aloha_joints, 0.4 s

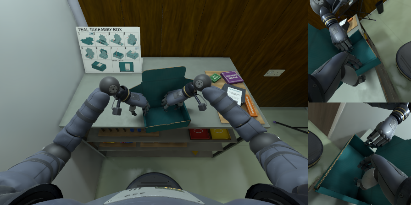R joints 35 30 -41 95 -107 77 121, 494 -95 867, 12 1 -99, -10 99 0, 36, tips 16 25 123, 20 76 125, 4 77 125, -13 76 122, -28 78 109. L joints 28 24 -33 108 57 -89 -32, 449 74 893, -2 7 -100, -20 98 7, 34, tips 15 -25 125, 21 -76 127, 4 -72 126, -13 -69 122, -27 -71 109. Torso joints 735. Base. Head 0 54. Camera 122 0 1437, 59 0 -81, 0 -100 0
[0.483, 0.411, -0.575, 1.892, 0.994, -1.552, -0.558, 0.35, 0.015, -0.025, 0.125, 0.021, -0.076, 0.127, 0.004, -0.072, 0.126, -0.013, -0.069, 0.122, -0.027, -0.071, 0.109, 0.617, 0.532, -0.721, 1.660, -1.870, 1.347, 2.109, 0.37, 0.016, 0.025, 0.123, 0.020, 0.076, 0.125, 0.004, 0.077, 0.125, -0.013, 0.076, 0.122, -0.028, 0.078, 0.109, 0.735, 0.000, 0.000, 0.000, 0.000, 0.943]

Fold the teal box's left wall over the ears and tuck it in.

[0.503, 0.393, -0.573, 1.882, 0.990, -1.553, -0.542, 0.31, 0.015, -0.025, 0.125, 0.021, -0.068, 0.125, 0.004, -0.069, 0.126, -0.013, -0.068, 0.122, -0.027, -0.070, 0.109, 0.686, 0.567, -0.684, 1.642, -1.766, 1.453, 2.102, 0.30, 0.015, 0.024, 0.124, 0.021, 0.069, 0.125, 0.004, 0.068, 0.125, -0.013, 0.069, 0.122, -0.028, 0.071, 0.109, 0.735, 0.000, 0.000, -0.001, 0.000, 0.943]
